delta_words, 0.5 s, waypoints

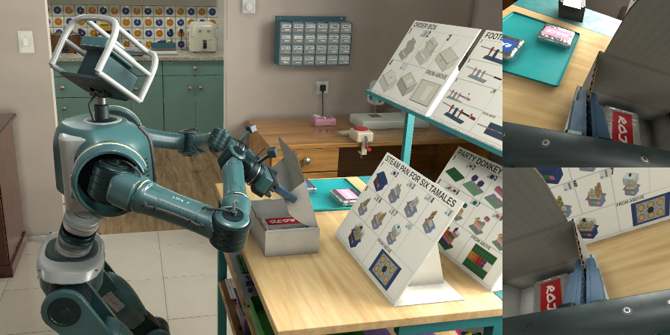R 126 566 1482, 82 56 12, 13 3 -99, 3. L 78 564 1693, 81 55 21, 27 -3 -96, 3. Base. Camera 739, 1 31 95, 100 -2 0

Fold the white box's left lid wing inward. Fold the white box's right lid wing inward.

R left 25 down 59 near 2 tipaway 2 ccw 2 tipright 3 close 3 L left 23 down 52 near 11 tipnear 1 cw 2 tipright 5 close 3 B500500500
